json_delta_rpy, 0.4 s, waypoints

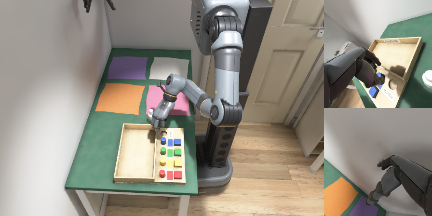R 552 -159 527, 0 0 -100, 100 0 0, 96, tips 17 -13 122, 29 106 123, 6 107 125, -18 107 121. L 311 228 114, 0 6 -100, -63 -78 -4, 37, tips 17 -20 124, 26 -74 125, 6 -74 125, -13 -40 66. Base. Camera 378 1017 1051, -7 -69 -72, -100 10 0

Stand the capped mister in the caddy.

{"right": {"position": {"x": 0.0, "y": -0.3, "z": 0.3}}, "left": {"position": {"x": 15.6, "y": -49.1, "z": 9.5}, "rotation": {"roll": -1.5, "pitch": 0.3, "yaw": -21.3}, "grip": 0.44, "thumb": {"thumb_x": 0.0, "thumb_y": 3.5, "thumb_z": 0.0}, "index": {"index_x": 0.2, "index_y": -3.8, "index_z": 0.0}, "middle": {"middle_x": 0.0, "middle_y": -4.0, "middle_z": 0.0}, "ring": {"ring_x": -0.2, "ring_y": 0.2, "ring_z": -0.6}}}
